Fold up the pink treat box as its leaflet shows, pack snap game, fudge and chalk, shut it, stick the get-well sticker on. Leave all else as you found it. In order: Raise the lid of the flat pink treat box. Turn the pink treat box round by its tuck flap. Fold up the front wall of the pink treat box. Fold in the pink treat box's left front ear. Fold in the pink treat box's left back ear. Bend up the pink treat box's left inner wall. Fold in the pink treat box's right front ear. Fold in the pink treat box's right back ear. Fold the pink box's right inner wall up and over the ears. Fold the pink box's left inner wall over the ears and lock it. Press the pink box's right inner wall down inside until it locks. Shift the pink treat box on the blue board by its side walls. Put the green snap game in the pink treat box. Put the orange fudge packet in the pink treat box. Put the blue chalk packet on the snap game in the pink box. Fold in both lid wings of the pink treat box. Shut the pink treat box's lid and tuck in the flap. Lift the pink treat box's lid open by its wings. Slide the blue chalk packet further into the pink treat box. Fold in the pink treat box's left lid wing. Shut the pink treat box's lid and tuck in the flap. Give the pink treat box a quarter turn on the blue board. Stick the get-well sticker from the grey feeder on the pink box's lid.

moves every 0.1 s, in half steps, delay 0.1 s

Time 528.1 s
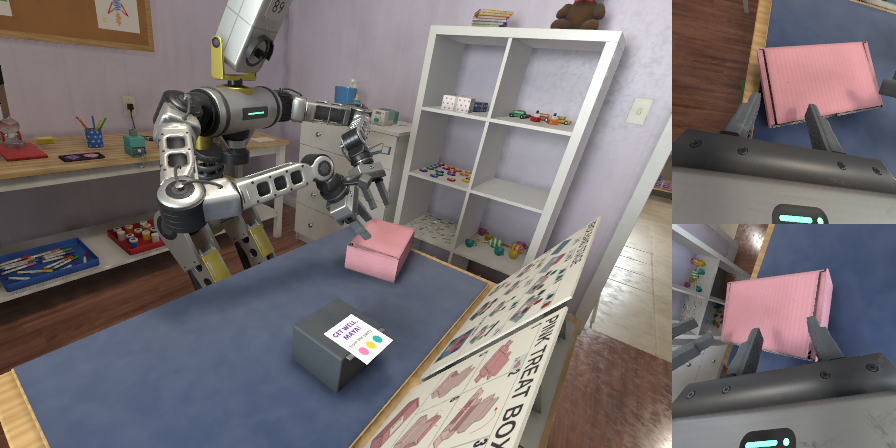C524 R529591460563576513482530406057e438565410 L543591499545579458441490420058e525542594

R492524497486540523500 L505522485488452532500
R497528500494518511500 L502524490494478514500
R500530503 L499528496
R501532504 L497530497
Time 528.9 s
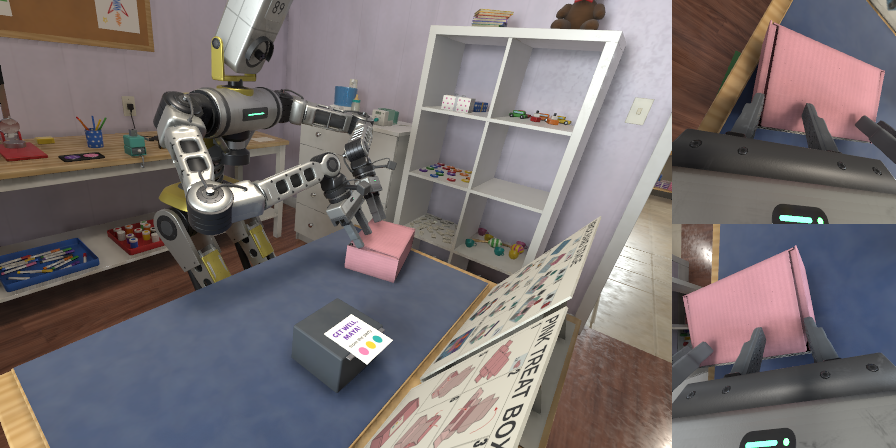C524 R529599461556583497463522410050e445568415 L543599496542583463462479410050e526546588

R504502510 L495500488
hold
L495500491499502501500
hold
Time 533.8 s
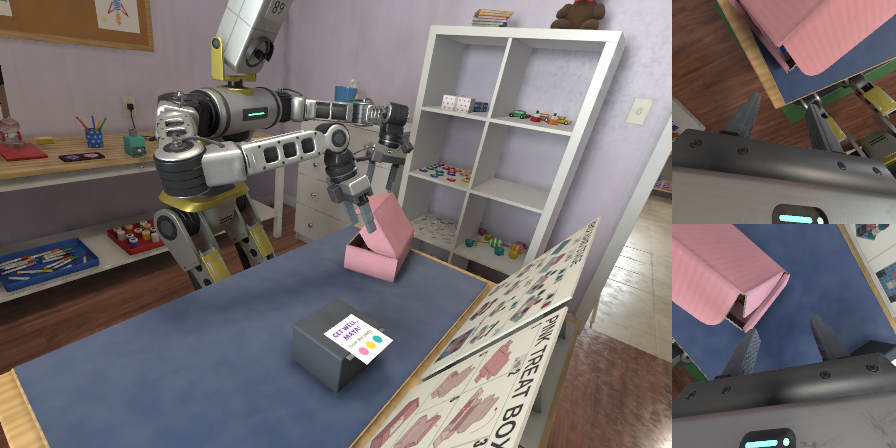C524 R523582441551586506555473421069e434547403 L537580513493599491401492489058e527536588

R487508509476430452504 L460508503487568485504
R487508509476430452500 L474506501492544491500
R492508515478434455505
R513512539485454468500
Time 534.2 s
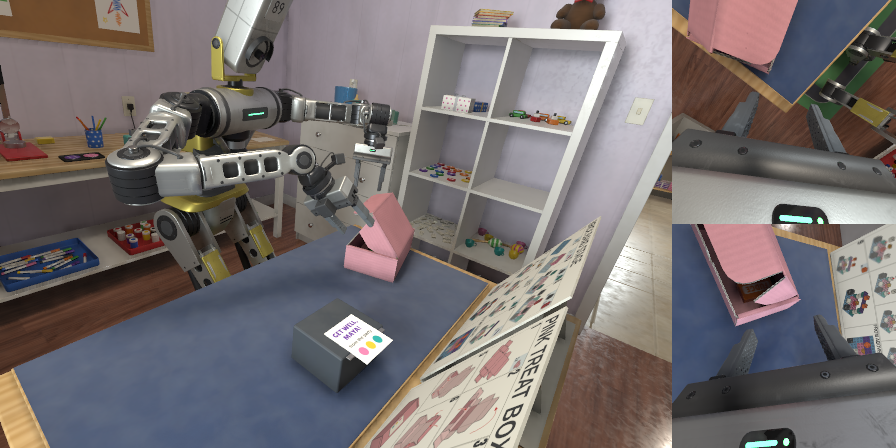C524 R521584444570567524570440462078e417550399 L531582513497599487402500522062e526537592

R533514561492476483500
R528510550496490493500
hold
hold
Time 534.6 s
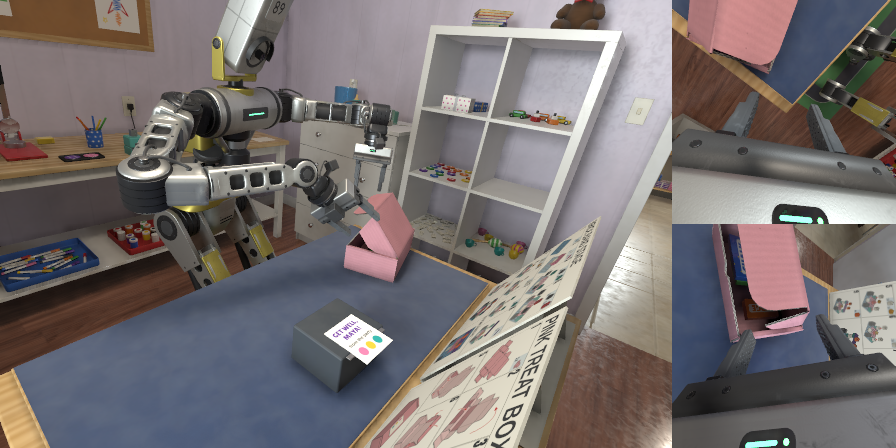C524 R525586452573562530569433472078e422554401 L532582513497599487402500521062e526537591

hold
R517512507501500501500 L500500500
R533524513503500503500e538508512
R542532516501500504500
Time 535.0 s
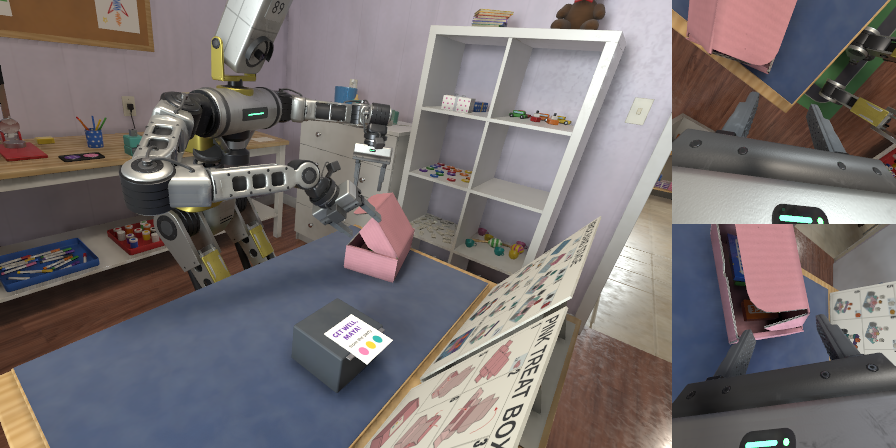C524 R527588453572562530569434472078e424554401 L531581513497599487402500521062e526537591

R539526514500500503500
R521518508
R507506502
hold
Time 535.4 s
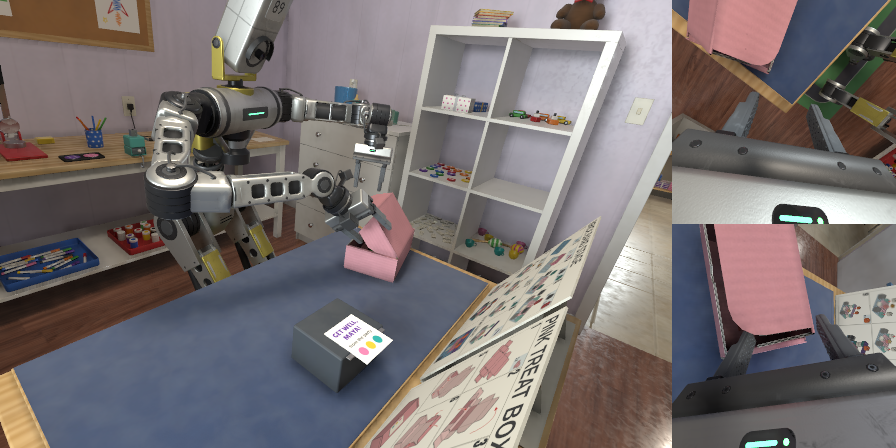C524 R534592456571564530570435472078e431556404 L532582513497599487402500521062e526537591

R500500500500500500476
hold
hold
hold
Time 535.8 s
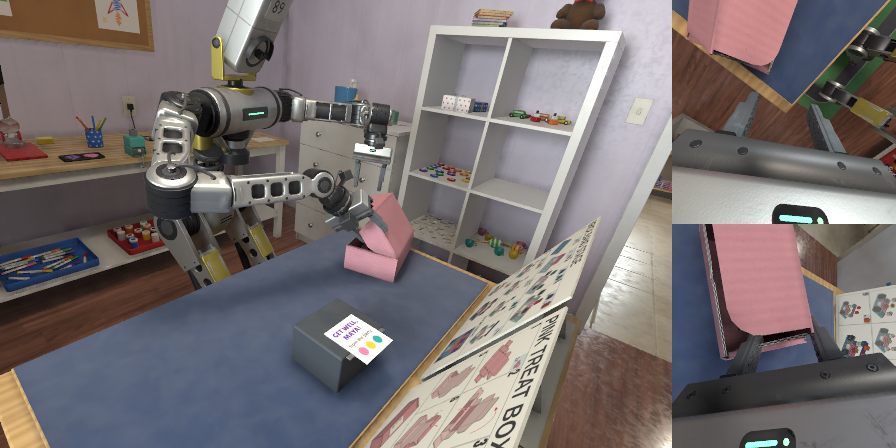C524 R534592456571564530570435471057e432557404 L532582513497599487402500521062e526537591

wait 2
R506492497506500513500
R510484493511500525500
R513482494513500529500
R513482494510500529500
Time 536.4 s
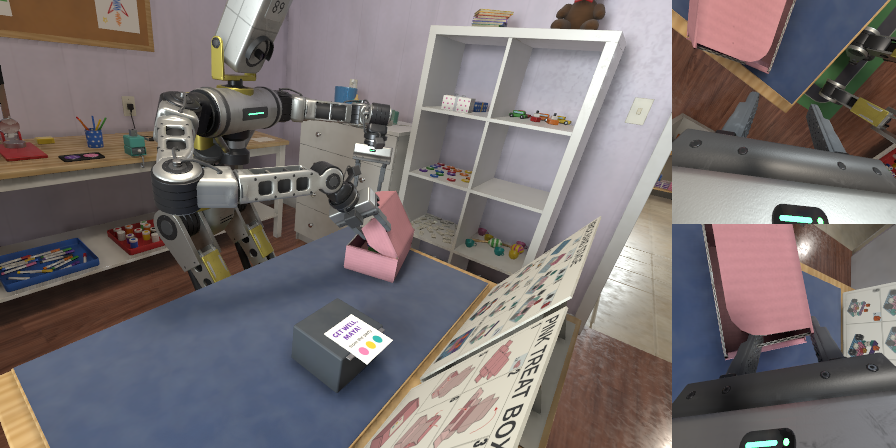C524 R535590455563570534578445469057e435554405 L532582513497599487402500521062e526537591

R516484494510500529500
R517484492511502528500
R517484492513502529500
R517486492511500530500 L502502496499502499500
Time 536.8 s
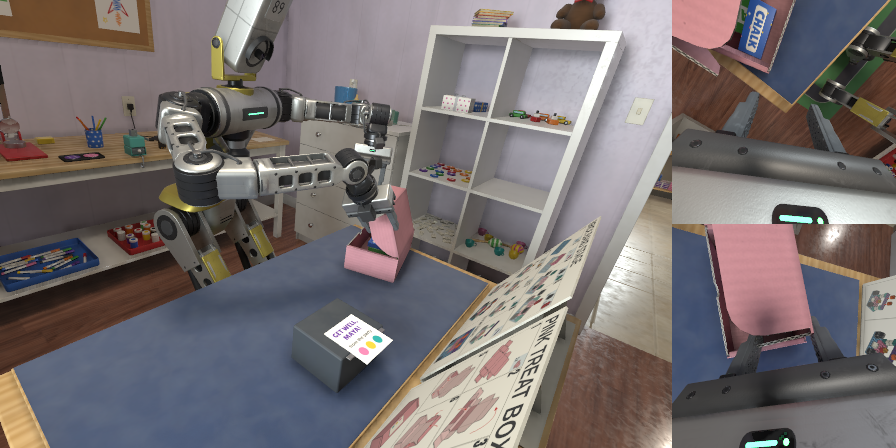C524 R539587454547579541587466465057e443551408 L532582513497599487402500521062e526537591

R517488492510500529500 L509512474499506499500
R517488492511500528500 L517524450499510501497
R522490491511500528500 L523530439501512501500
R522490491510502529500 L523530439500512500500
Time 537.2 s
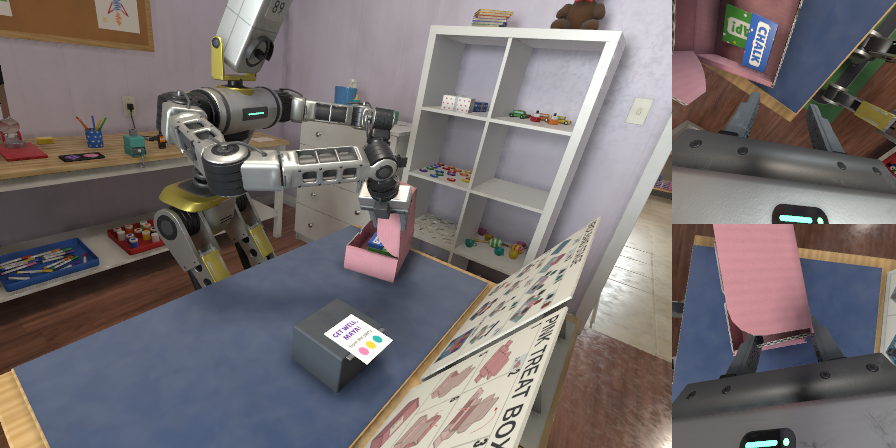C524 R543584452526583549593492463057e457546417 L535586504496599487404499528059e527539583

R522492491510502529500 L522530440499510499500
R519494491510502526500 L523532445499510499497
R512496495508500517500 L523536447500508500500
L523538450500506500500
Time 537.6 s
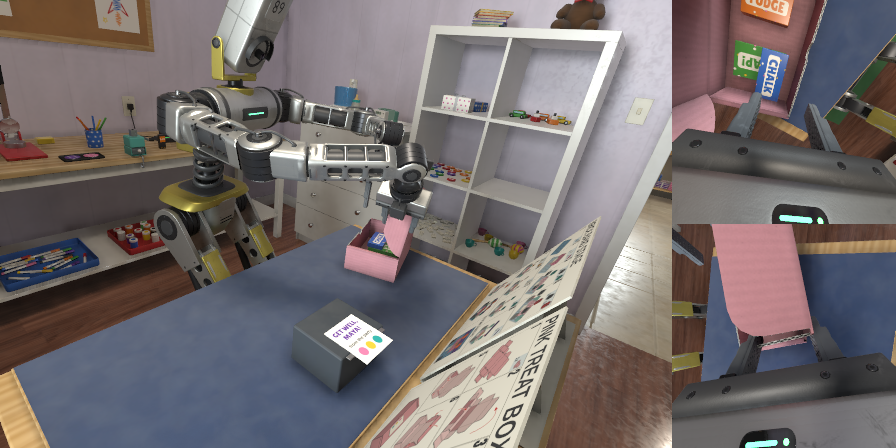C524 R546582451512583554592511463057e467542426 L539592494495599487406500534056e528541573

L513524467499504499500
L505508488
hold
hold
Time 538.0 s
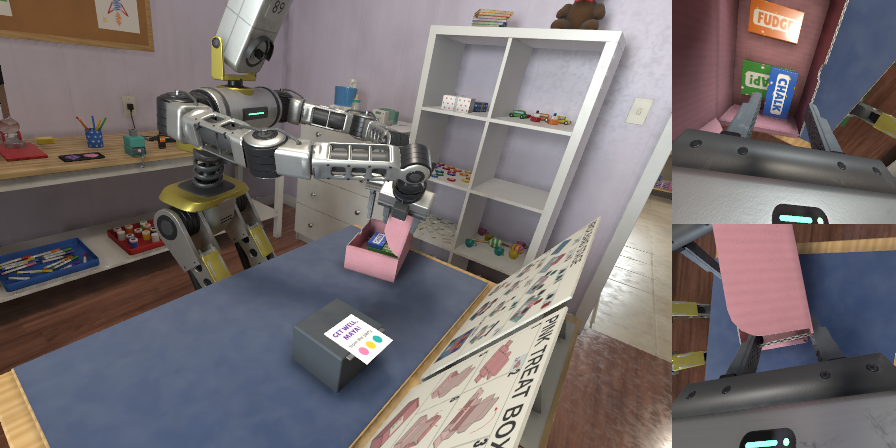C524 R547582451511583555592512463057e469541429 L541596488495599487407500536056e527543565

L500500500
hold
hold
hold
L500498500
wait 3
L504526502
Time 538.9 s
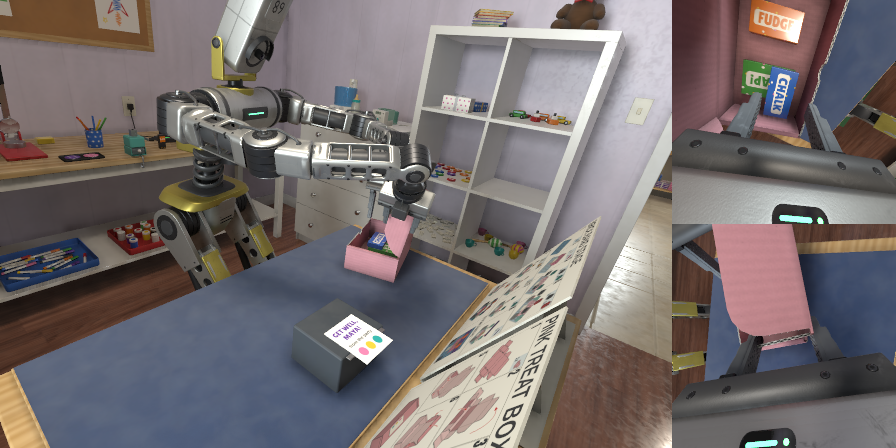C524 R547582450511583555592512463057e469541429 L541596488495599487407500536056e527543565

L510552502500500500497
L507560502
L503554500
L500550500
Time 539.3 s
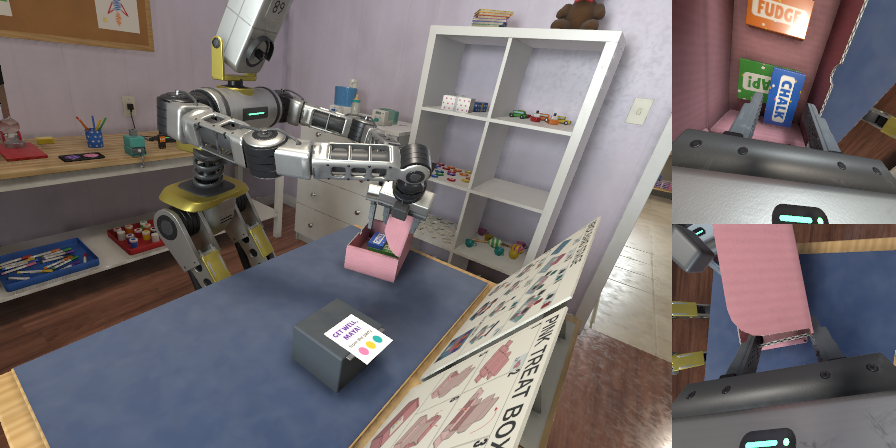C524 R547582450511583555592512463057e469541429 L543606488495599487407500536053e527547565

L500546500
L500530500
hold
hold
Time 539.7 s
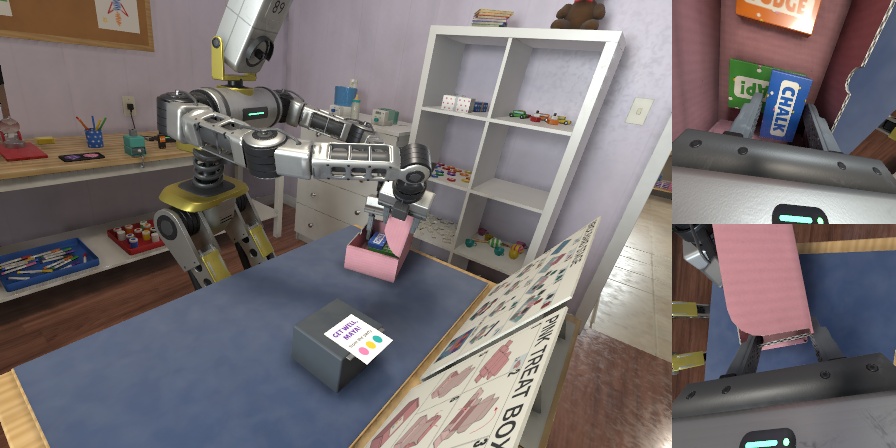C524 R547582450511583555592512463057e469541429 L543614488495599487407500536053e526552564

L500498500500500500489
hold
hold
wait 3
L500496494
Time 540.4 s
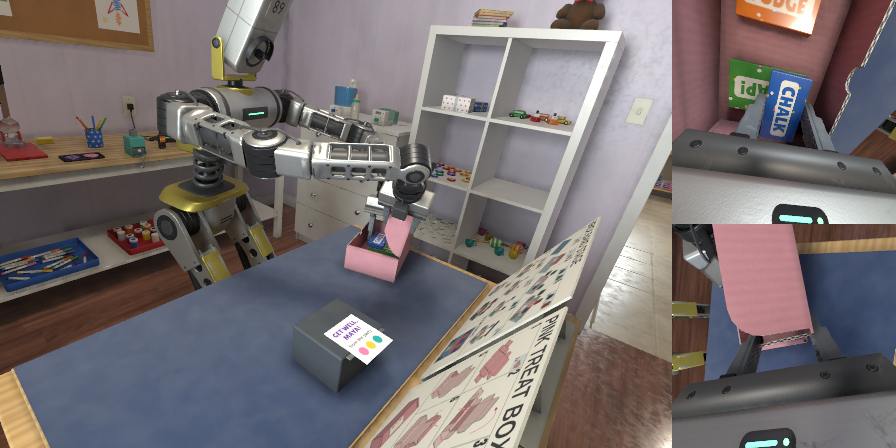C524 R547582450511583555592512463057e469541429 L543613488495599487407500536045e526552564

L501490489
L500492482500502500500
L500498479
L501504480
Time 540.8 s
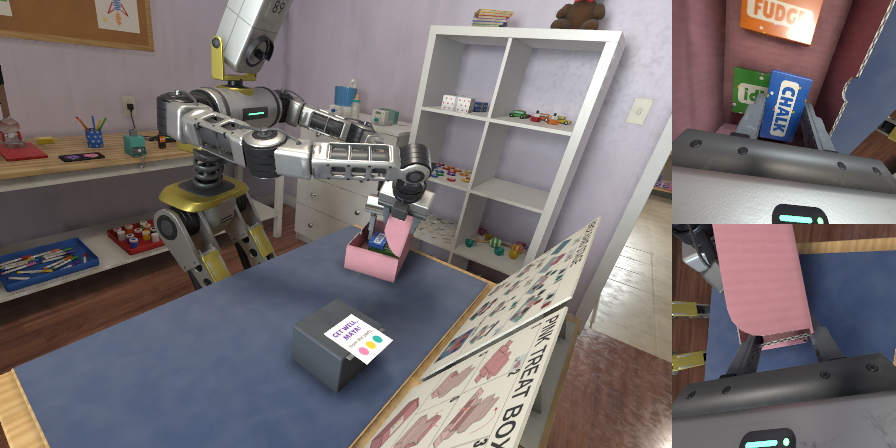C524 R547582450511583555592512463057e469541429 L543612485495599487407500537045e525551562

L502508487500500500511
L500506494
hold
hold
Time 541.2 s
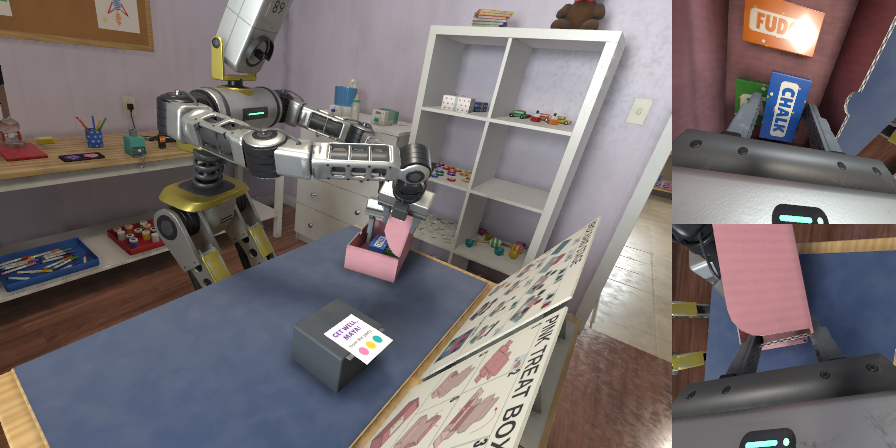C524 R547582450511583555592512463057e469541429 L543613483495599487407500537056e525551559

L500496500
L500476500
L500454500
L496444504
L491444508
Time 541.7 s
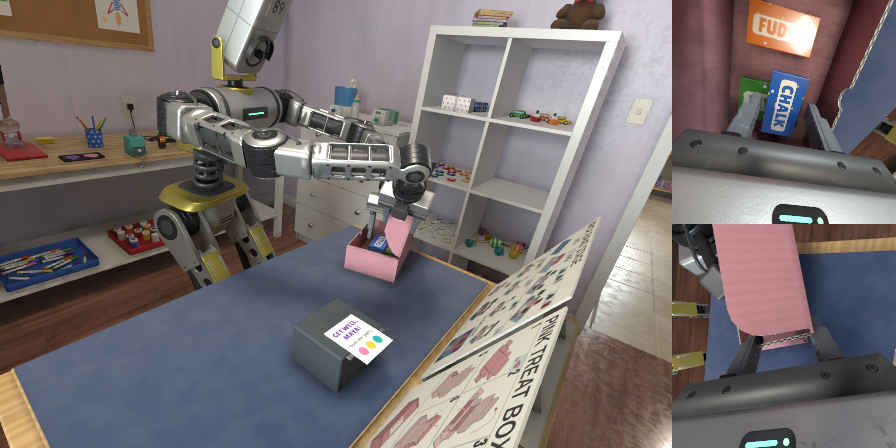C524 R547582450511583555592512463057e469541429 L543608483495599487407500537056e525549559

L488446511
L487450512
L490470507
hold
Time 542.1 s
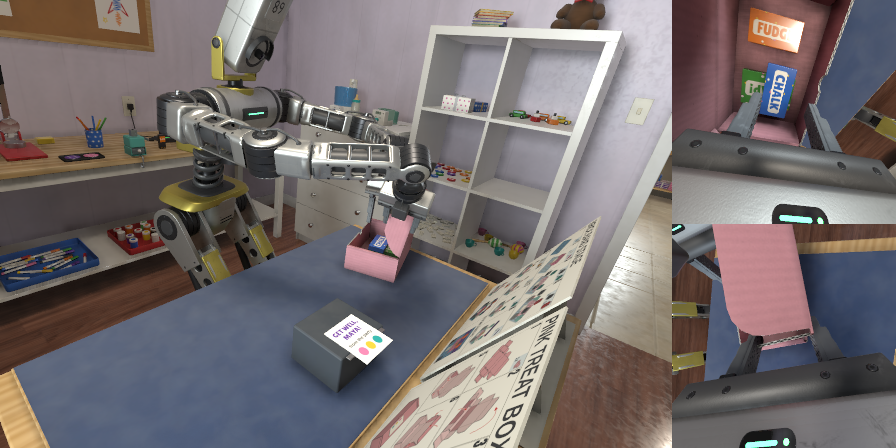C524 R547582450511583555592512463057e469541429 L541597485495599487407500537056e527544562

L500500500
hold
L503496506
L511482539490500504500
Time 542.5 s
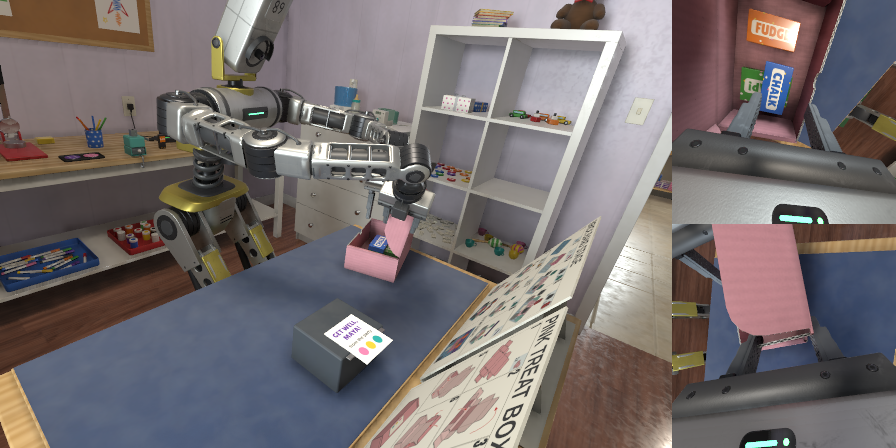C524 R547582450511583555592512463057e469541429 L540595485495599487407500537056e527543563

L521468572481500506481
L530462591478500509500
R500500500499500499500 L532462590478500509481
R494502500496500490500 L543466585478500509500
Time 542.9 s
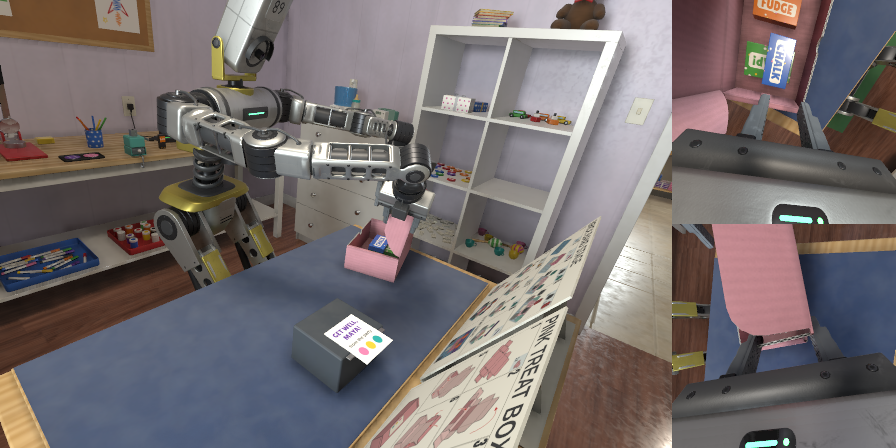C524 R547582451511583555592512463057e469541429 L545589500490596474407500537022e527543579

R487504504492498483500 L555470577477500510490
R483506505490498477500 L562476552477500510500
R483506508491500475500 L567482521478500509493
R481508506491500475500 L571494477478500509500
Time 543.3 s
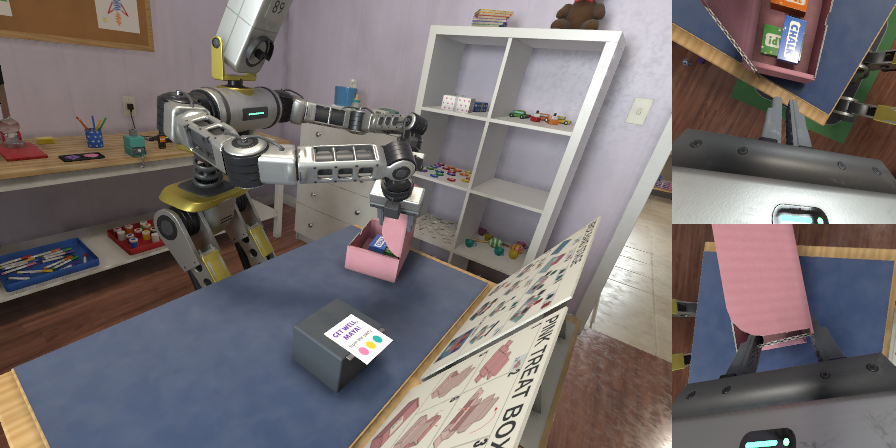C524 R544583451523584550593496464057e462544421 L557582514484589458407500537000e524544595

R484506506491500478500 L564500443480500510500
R490504504494500487500 L518506439488500505500
R497502503499498496500 L471504453
R497500503 L459504475499500499500
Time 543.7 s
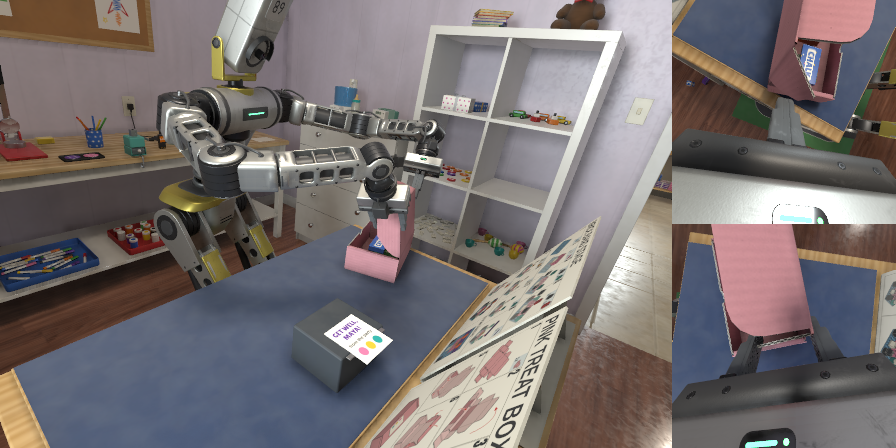C524 R542585452534582546592482464057e453547413 L563583503479583448407500537000e526546584

R497500503500500497500 L468506488
R497500503499500496500 L476506492
R497500503497500494500 L478504490
R496502501497500494500 L478504487
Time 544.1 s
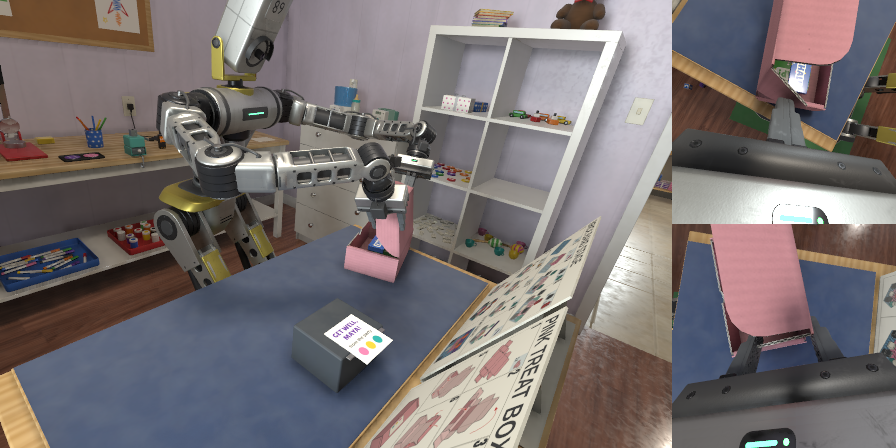C524 R541585453536582545591480464057e451548412 L558584501479583448407500537000e526548586

R496504501498500491500 L478506487
R494504503496500490500 L482508489
R493506504494500487500 L483508493
R488510505491500481500 L483512499
